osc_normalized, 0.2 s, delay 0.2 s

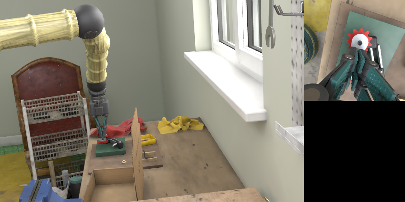R 747 0 95, 0 -1 -100, 88 -48 1, 2. Base. Camera -84 -1774 720, 51 82 -25, 83 -54 -9

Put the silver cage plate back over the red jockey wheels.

[0.001, -0.001, 0.001, 0.000, 0.000, 0.000, 1.00, 0.000, 0.000, 0.000]
